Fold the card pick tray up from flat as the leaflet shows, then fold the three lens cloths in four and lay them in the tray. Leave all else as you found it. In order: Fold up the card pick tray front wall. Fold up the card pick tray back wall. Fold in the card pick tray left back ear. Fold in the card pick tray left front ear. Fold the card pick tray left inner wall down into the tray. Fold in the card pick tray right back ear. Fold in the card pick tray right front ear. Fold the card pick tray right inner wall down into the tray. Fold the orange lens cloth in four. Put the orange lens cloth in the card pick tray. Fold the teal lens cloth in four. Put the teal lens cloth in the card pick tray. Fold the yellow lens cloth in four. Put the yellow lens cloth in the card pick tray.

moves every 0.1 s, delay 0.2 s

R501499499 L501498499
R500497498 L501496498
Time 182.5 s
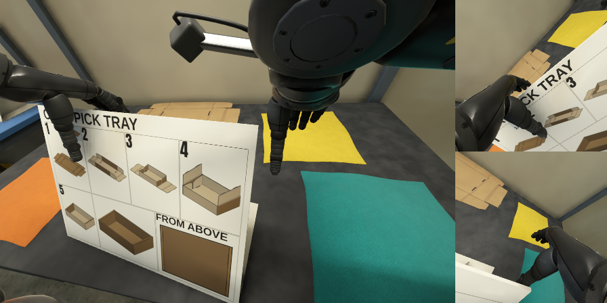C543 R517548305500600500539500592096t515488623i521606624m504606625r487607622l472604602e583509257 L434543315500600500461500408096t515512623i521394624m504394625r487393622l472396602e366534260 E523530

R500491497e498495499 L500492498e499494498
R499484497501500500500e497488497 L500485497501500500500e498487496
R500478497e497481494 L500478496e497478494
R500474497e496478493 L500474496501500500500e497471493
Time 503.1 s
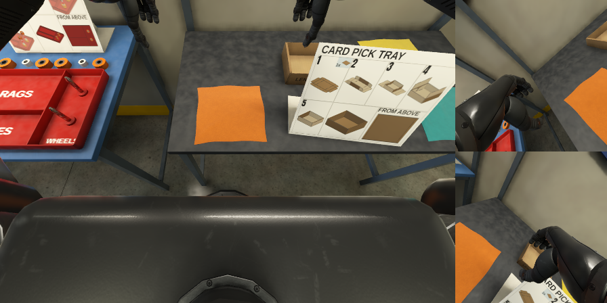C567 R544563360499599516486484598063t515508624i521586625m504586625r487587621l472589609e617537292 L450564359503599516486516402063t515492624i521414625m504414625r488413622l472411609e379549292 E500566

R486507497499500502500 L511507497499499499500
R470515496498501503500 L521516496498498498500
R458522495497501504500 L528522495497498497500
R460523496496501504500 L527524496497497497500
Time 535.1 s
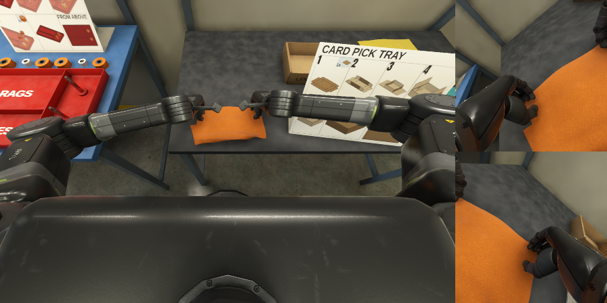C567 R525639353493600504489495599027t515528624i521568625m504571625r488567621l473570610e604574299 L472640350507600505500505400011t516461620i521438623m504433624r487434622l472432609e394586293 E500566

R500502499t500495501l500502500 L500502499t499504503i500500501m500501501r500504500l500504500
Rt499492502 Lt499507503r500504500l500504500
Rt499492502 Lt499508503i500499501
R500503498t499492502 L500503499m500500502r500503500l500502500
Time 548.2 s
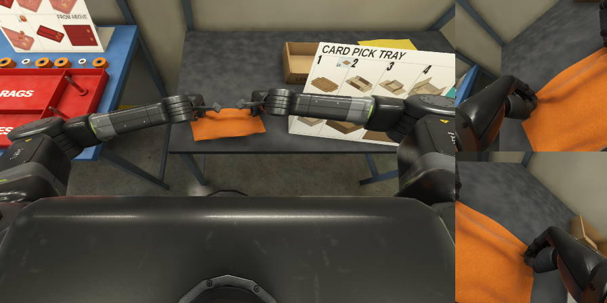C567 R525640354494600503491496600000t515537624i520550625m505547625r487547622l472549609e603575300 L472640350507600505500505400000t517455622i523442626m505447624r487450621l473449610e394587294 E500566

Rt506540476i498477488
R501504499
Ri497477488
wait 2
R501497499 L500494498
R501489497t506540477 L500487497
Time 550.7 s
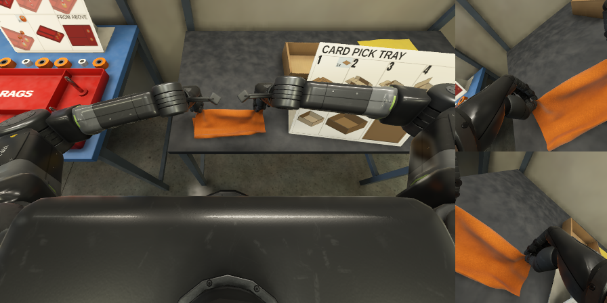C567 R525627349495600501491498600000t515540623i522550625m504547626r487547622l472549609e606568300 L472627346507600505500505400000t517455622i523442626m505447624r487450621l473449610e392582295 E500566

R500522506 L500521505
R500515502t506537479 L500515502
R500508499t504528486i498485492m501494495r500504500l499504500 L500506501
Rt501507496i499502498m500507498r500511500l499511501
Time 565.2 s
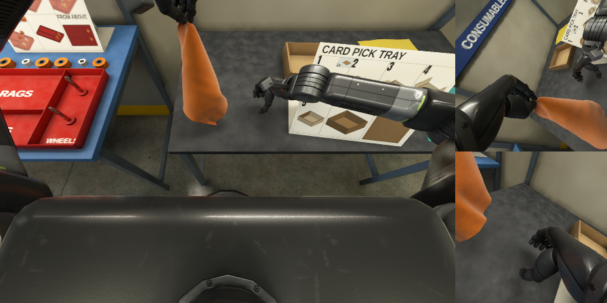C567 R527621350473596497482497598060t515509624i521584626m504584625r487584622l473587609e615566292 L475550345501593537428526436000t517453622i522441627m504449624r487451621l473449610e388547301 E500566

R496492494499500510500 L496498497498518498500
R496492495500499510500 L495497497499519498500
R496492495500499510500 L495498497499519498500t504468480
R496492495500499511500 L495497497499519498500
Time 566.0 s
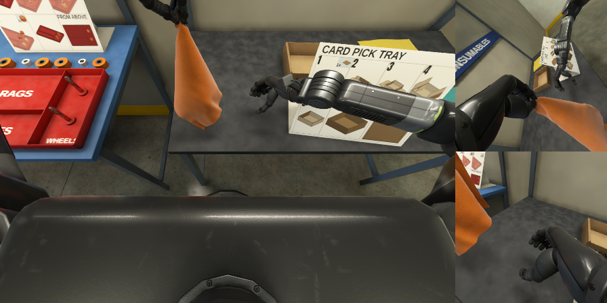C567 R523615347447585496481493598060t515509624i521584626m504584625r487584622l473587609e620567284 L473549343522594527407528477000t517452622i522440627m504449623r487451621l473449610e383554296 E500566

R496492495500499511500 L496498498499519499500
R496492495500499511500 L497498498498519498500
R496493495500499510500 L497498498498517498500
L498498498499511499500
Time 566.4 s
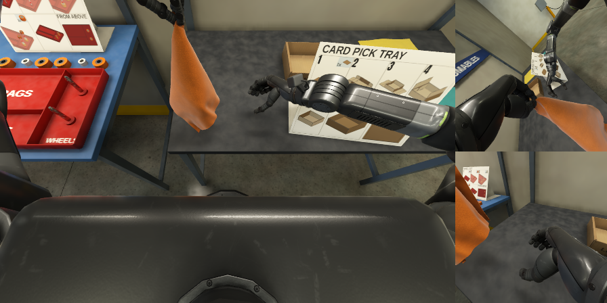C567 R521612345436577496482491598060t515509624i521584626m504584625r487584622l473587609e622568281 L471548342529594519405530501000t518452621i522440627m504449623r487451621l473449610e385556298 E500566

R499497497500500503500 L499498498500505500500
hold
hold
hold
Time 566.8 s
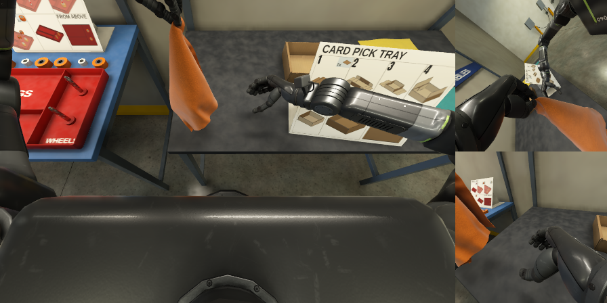C567 R520610344429570495482489598060t515509624i521584626m504584625r487584622l473587609e623568279 L471548341534593512406532516000t518452621i521440627m504449623r487451621l473449610e388557301 E500566

hold
hold
hold
hold
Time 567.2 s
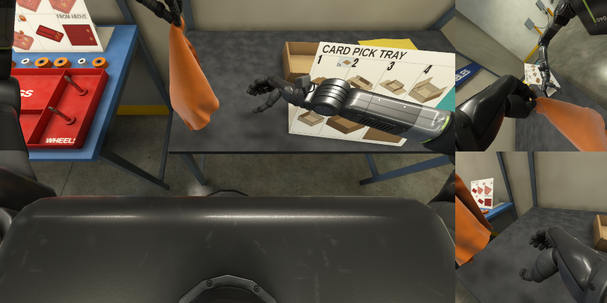C567 R520610344429570495483489598060t515509624i521584626m504584625r487584622l473587609e623569279 L471548341533593512406531516000t518452621i521440627m504449623r487451621l473449610e388557301 E500566

hold
hold
hold
hold
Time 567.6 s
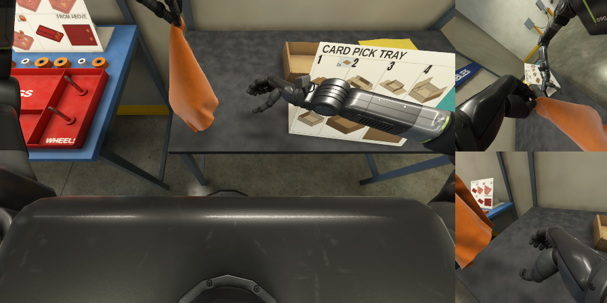C567 R520610344429570495483489598060t515509624i521584626m504584625r487584622l473587609e623569279 L471548341533593512406531516000t518452621i521440627m504449623r487451621l473449610e388557301 E500566

hold
hold
hold
R490491503497498503500t500505500i500496500m500496500r500496500l500495500
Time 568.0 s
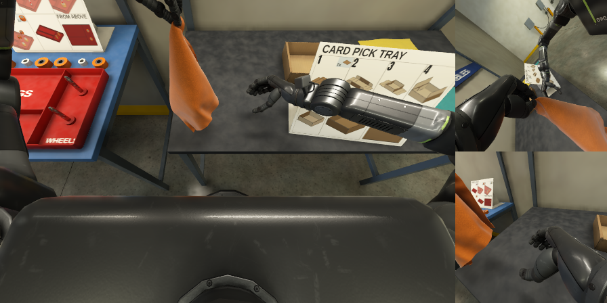C567 R520610344429570495483489598060t515509624i521584626m504584625r487584622l473587609e623569279 L471548341533593512406531516000t518452621i521440627m504449623r487451621l473449610e388557301 E500566

R479484506495495507500i500491500m500495500r500495500l500490500e490489521
R472478508494494510500t500505500i500495500m500495500l500495500e486486527
R471479508494494510500t500506500i500494500m500493500r500493500l500495500
R471481511493493510500t500511500i500494500m500490500l500495500e482489528 L499500499
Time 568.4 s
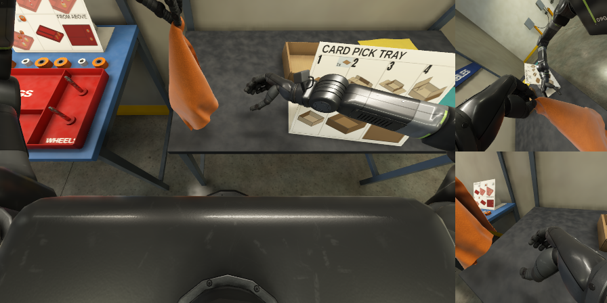C567 R516607345426567491480492598053t515512624i521580626m504581625r487581622l473582609e621567283 L471548341533593512406531516000t518452621i521440627m504449623r487451621l473449610e388557301 E500566

R469483515493491509500m500495500r500494500l500496500e477501528
R468485518493490509500t500504500i500495500m500495500r500494500l500496500e473515525
R468485517494490509500t500501500m500499500l500496500
R478489511496493506500t501512497i500492498m500495499
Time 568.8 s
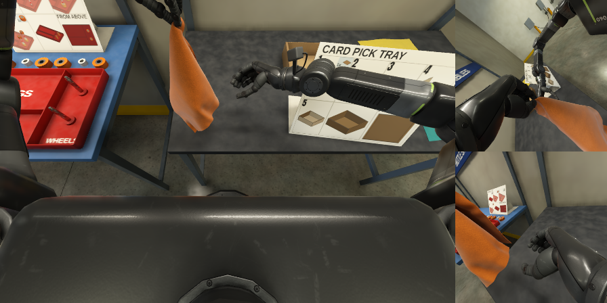C567 R505600349420556478472497596035t515522625i521572626m504572625r487574622l473575609e615563293 L471548341533593512406531516000t518452621i521440627m504449623r487451621l473449610e388557301 E500566

Rt500503500i500497500m500499500
Rt500499500i500501500
hold
hold
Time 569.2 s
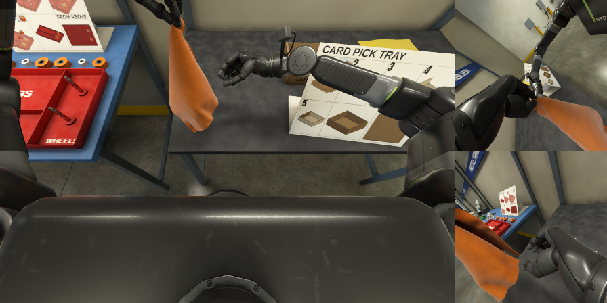C567 R496596353419548466462501593022t516530623i521566625m504569625r487570622l473572609e606570299 L471548341533593512406531516000t518452621i521440627m504449623r487451621l473449610e388557300 E500566

hold
hold
R491503504500500501500t500501500i500499500m500498500r500498500l499499500
R482507506t500504500i500498500m500499500l499498500
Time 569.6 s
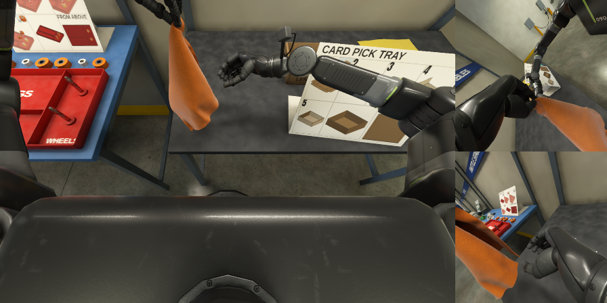C567 R496596353419548467462500593030t515524624i521569625m504570625r487570622l473572609e606570299 L471548341533593512406531516000t518452621i521440627m504449623r487451621l473449610e388557301 E500566

R474508501t501516496i500492498m500496499l500498500
R471505494t500502500i500499500m500499500
R472502490t501512497i500493499m500495499
R476501489t499493502i500503501m500500501
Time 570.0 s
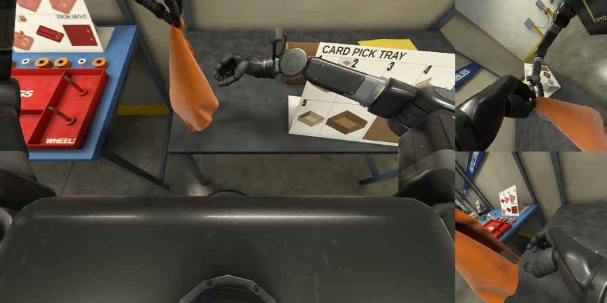C567 R490599354418547466462500593023t515529624i521567625m504568625r487568622l472570609e602572302 L471548341533593512406531516000t518452621i521440627m504449623r487451621l473449610e388557300 E500566

R486500493
Ri500504501
R500499499m500501500
hold
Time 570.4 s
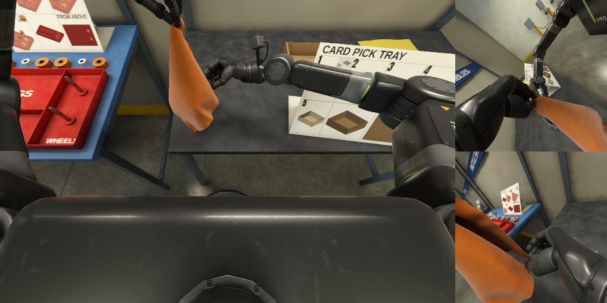C567 R481600351418547467462500593020t515531624i521566625m504566625r487568622l473569609e597569306 L471548341533593512406531516000t518452621i521440627m504449623r487451621l473449610e388557300 E500566

hold
hold
Rt500504500i500496500m500496500r500495500l500496500
Rt500505500i500494500m500495500r500494500l500495500
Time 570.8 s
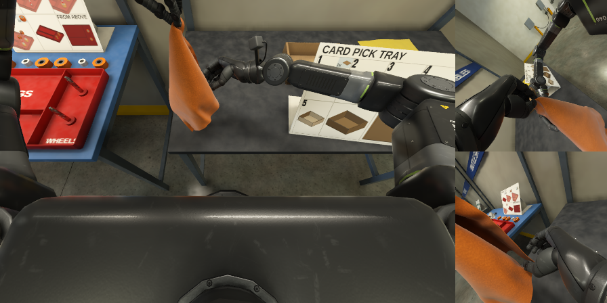C567 R481600351418547467462500593024t515527624i521567626m504567625r487568622l473569609e597569306 L471548341533593512406531516000t518452621i521440627m504449623r487451621l473449610e388557300 E500566

R501499499m500495500r500494500l500495500
Rt500504500i500494500m500495500r500494500l500495500
Rt500504500i500494500m500495500r500494500l500495500
Rt500504500i500494500m500495500r500494499l500495500
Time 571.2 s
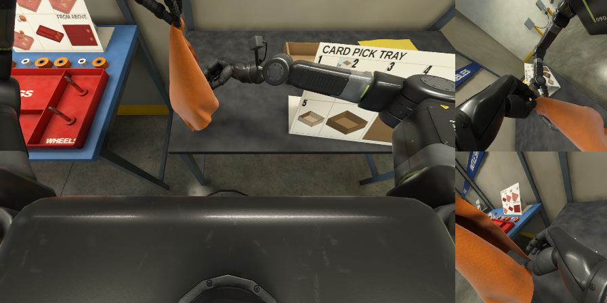C567 R481600351418547467462500593015t515532624i521562626m504562625r487562622l473565609e597569306 L471548341533593512406531516000t518452621i521440627m504449623r487451621l473449610e388557300 E500566

Rt500504500i500494500m500494500r500494499l500495500
Rt500504500i500494500m500494500r500494500l500495500
Rt500504500m500494500r500496500l500495500
Rt500505500i500495499m500495500r500496500l500495500
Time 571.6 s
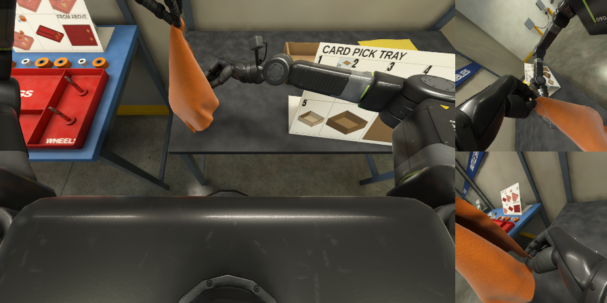C567 R481600351418547467462500593005t515536624i521555626m504556626r487555621l473559609e597569306 L471548341533593512406531516000t518452621i521440627m504449623r487451621l473449610e388557300 E500566

Rt500505500i500494498m500494499r500495500l500495500
Rt500507499l500495500
Rt500508499i499496499m500498499
Rt502522491i498488495m501495497
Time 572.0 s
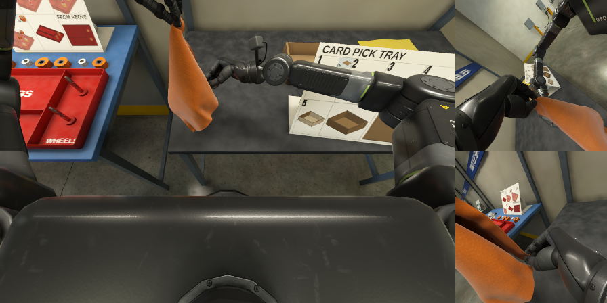C567 R481600351418547467462500593000t515538625i522552626m504550626r487549622l473553609e597569306 L471548341533593512406531516000t518452621i521440627m504449623r487451621l473449610e388557300 E500566

Rt505536481i497479490m501490494
Rt507544473i497474486m501487492
Rt507541475
hold
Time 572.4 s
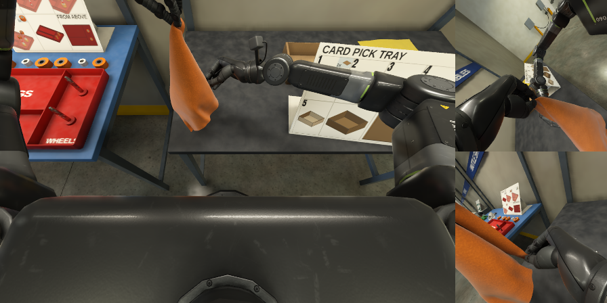C567 R481600351418547467462500593000t514542625i521551626m504549625r487547622l473549609e597569306 L471548341533593512406531516000t518452621i521440627m504449623r487451621l473449610e388557300 E500566

Rt506535477m501486492
hold
hold
R502499499t506532479
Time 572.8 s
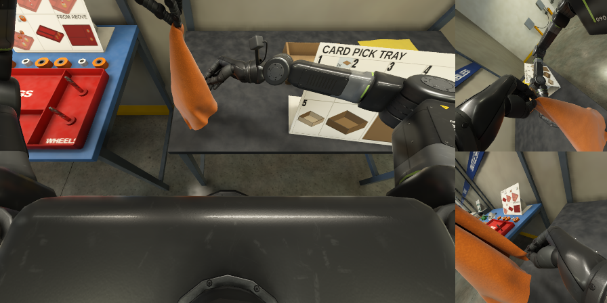C567 R481600351418547467462500593000t515550622i523553626m504550626r487547622l473549609e597569306 L471548341533593512406531516000t518452621i521440627m504450623r487451621l473449610e388557300 E500566

R510497501
R521494502501500499500e514498491
R532489501504503495500
R535485498507507492500
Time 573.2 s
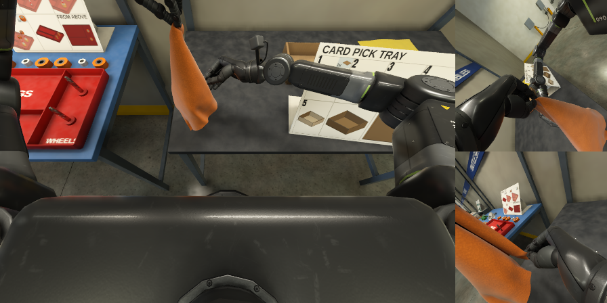C567 R482599351418547467462500593000t515550622i523553626m504550627r487547622l473549609e598569306 L471548341533593512406531516000t518452621i521440627m504450623r487451621l473449610e388557300 E500566

R525487497507506493500
R511493497
hold
hold
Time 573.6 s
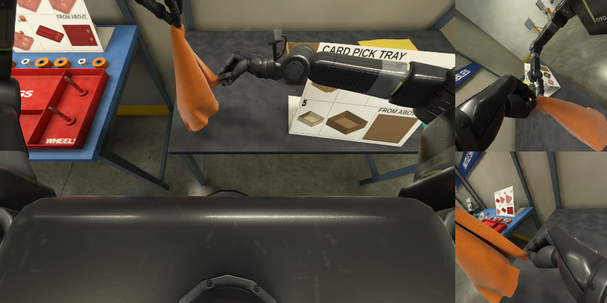C567 R493595352420555475468496595000t515551622i523553626m504550627r487547622l473549609e606559302 L471548341534593512406531516000t518452621i521440627m504450623r487451621l473449610e388557300 E500566

hold
hold
hold
hold
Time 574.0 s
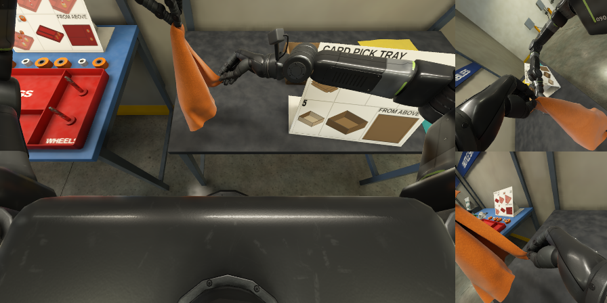C567 R494595352421556476468496595000t515551621i523553627m504550627r487547622l473549609e607559301 L471548341534593512406531516000t518452621i521440627m504450623r487451621l473449610e388557300 E500566

hold
hold
hold
hold
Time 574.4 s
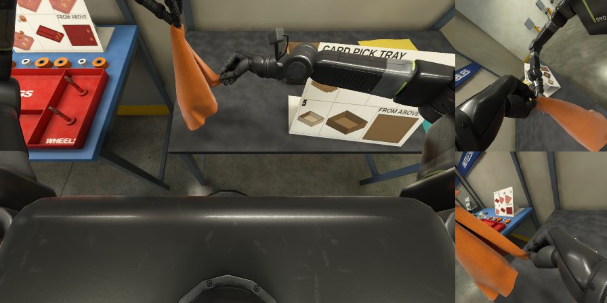C567 R494595352421556476468496595000t515551621i523553627m504550627r487547622l473549609e607559302 L471548341533593512406531516000t518452621i521440627m504450623r487451621l473449610e388557301 E500566

hold
hold
hold
hold
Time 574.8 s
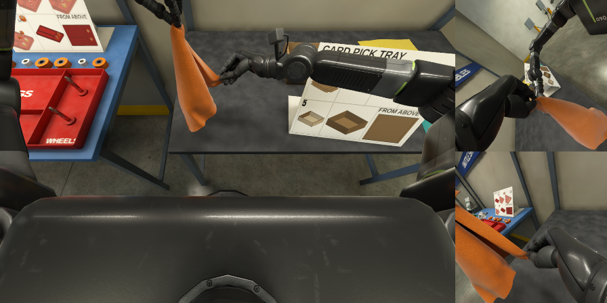C567 R494595352421556476468496595000t515551621i523553627m504550627r487547622l473549609e607559302 L471548341533593512406531516000t518452621i521440627m504450623r487451621l473449610e388557300 E500566

hold
hold
hold
hold
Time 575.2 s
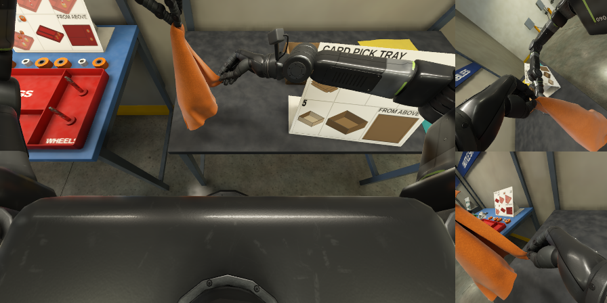C567 R494595352421556476468496595000t515551621i523553627m504550627r487547622l473549609e607559302 L471548341533593512406531516000t518452621i521440627m504450623r487451621l473449610e388557300 E500566

hold
hold
hold
hold
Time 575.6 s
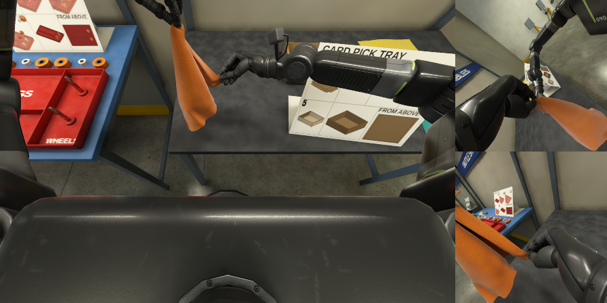C567 R494595352421556476468496595000t515551621i523553627m504550627r487547622l473549609e607559302 L471548341533593512406531516000t518452621i521440627m504450623r487451621l473449610e388557300 E500566

hold
hold
hold
hold
